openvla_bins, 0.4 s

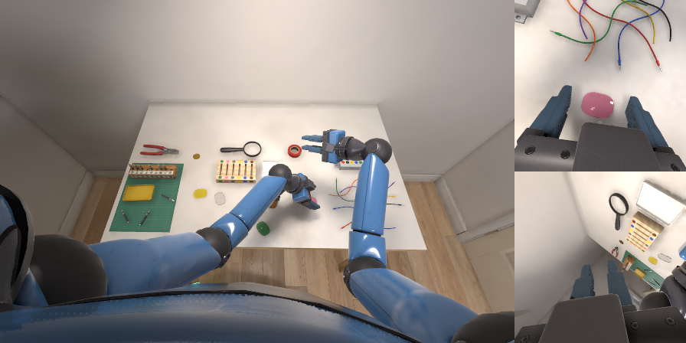R 166 -96 795, -69 -20 70, 5 95 32, 22. L 216 96 913, 64 38 67, 5 85 -52, 76. Camera 1686, 0 -52 -85

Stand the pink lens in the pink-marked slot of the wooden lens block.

128 128 128 128 128 128 59 132 139 144 128 128 128 206
